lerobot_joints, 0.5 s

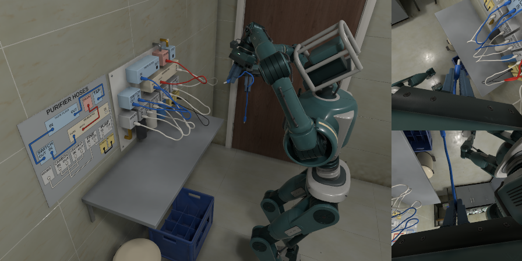R joints 120 60 -99 110 142 -75 130, 369 -138 1142, -15 64 -76, -98 -19 3, 5. L joints 150 6 -109 81 125 -103 111, 404 42 1262, 30 32 -90, 75 -66 1, 13. Torso joints 375. Base. Camera 101 1151 1763, 32 -77 -56, -92 -39 1
{"right_j1.pos": 120.1, "right_j2.pos": 59.9, "right_j3.pos": -98.6, "right_j4.pos": 110.1, "right_j5.pos": 142.3, "right_j6.pos": -75.5, "right_j7.pos": 129.6, "right_grip.pos": 4, "left_j1.pos": 149.6, "left_j2.pos": 6.3, "left_j3.pos": -108.8, "left_j4.pos": 81.2, "left_j5.pos": 124.9, "left_j6.pos": -103.0, "left_j7.pos": 111.2, "left_grip.pos": 12, "t1.pos": 374.6, "forward.pos": 0.0, "left.pos": 0.0, "turn_left.pos": 0.0}

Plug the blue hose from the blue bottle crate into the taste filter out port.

{"right_j1.pos": 116.9, "right_j2.pos": 54.2, "right_j3.pos": -97.7, "right_j4.pos": 111.8, "right_j5.pos": 142.8, "right_j6.pos": -65.5, "right_j7.pos": 131.9, "right_grip.pos": 0, "left_j1.pos": 154.2, "left_j2.pos": 4.4, "left_j3.pos": -107.9, "left_j4.pos": 78.8, "left_j5.pos": 113.9, "left_j6.pos": -102.5, "left_j7.pos": 95.9, "left_grip.pos": 0, "t1.pos": 375.9, "forward.pos": 0.2, "left.pos": -0.1, "turn_left.pos": 0.0}
